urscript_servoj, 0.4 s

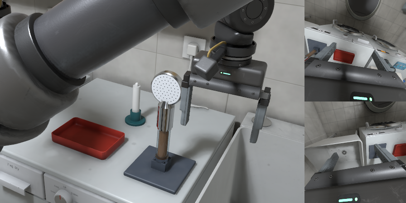R joints -14 128 13 115 -69 31 131, 385 -498 299, 1 0 -100, 0 100 0, 110. L joints 134 -5 -109 110 -52 34 -151, 376 -36 289, 1 0 -100, 0 100 0, 110. Torso joints 770. Base. Camera -152 -570 608, 84 31 -46, 37 -93 6
servoj([-0.2499, 2.2327, 0.2352, 2.0152, -1.1968, 0.5346, 2.2844]) # right
rq_move(0) # right
servoj([2.3418, -0.0856, -1.8966, 1.9206, -0.9158, 0.5870, -2.6354]) # left
rq_move(0) # left
set_torso([0.770])
set_base([0.000, 0.000, 0.0000])

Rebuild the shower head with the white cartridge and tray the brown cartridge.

servoj([-0.2198, 2.2203, 0.2247, 2.0344, -1.2085, 0.5318, 2.2846]) # right
servoj([2.3518, -0.0858, -1.8798, 1.9403, -0.9172, 0.5841, -2.6107]) # left
set_base([0.069, 0.003, 0.0955])
